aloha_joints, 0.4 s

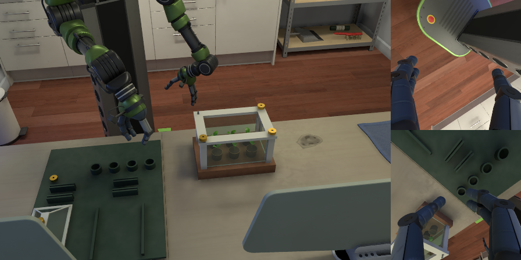R joints -2 0 91 17 -54 153, 526 -180 937, 0 0 -100, -92 -40 0, 36, tips 0 -27 146, 12 26 147, -12 26 147. L joints 34 -10 45 0 -95 0, 78 217 704, -28 -20 -94, -77 -53 34, 126, tips 0 75 145, 12 -74 147, -12 -74 147. Torso joints 825. Base. Camera 1343 -454 1640, -67 40 -63, 53 85 -3
[0.598, -0.173, 0.785, 0.006, -1.658, 0.001, 1.00, 0.000, 0.075, 0.145, 0.012, -0.074, 0.147, -0.012, -0.074, 0.147, -0.034, -0.005, 1.594, 0.295, -0.944, 2.667, 0.29, 0.000, -0.027, 0.146, 0.012, 0.026, 0.147, -0.012, 0.026, 0.147, 0.825, 0.000, 0.000, 0.000]

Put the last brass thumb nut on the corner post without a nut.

[0.596, -0.172, 0.784, 0.007, -1.658, 0.002, 1.00, 0.000, 0.075, 0.145, 0.012, -0.074, 0.147, -0.012, -0.074, 0.147, 0.238, -0.102, 1.602, 0.525, -0.998, 2.252, 0.29, 0.000, -0.028, 0.145, 0.012, 0.027, 0.147, -0.012, 0.027, 0.147, 0.825, 0.000, 0.000, 0.000]
